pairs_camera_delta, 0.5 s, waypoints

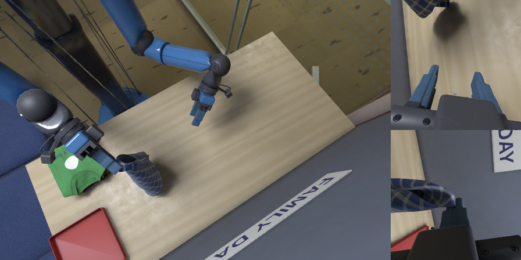R -207 96 559, 66 68 32, 30 15 -94, 2. L -1 -48 844, -36 75 55, -11 -62 78, 55. Base. Camera 993, 0 -29 -96

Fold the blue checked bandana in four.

R: position x=+8 y=-25 z=-11 rotation rx=-4.8 ry=-1.9 rz=-4.1 grip=-1 | L: position x=+0 y=+0 z=+0 | base forward=+0 left=+0 turn_left=+0.0
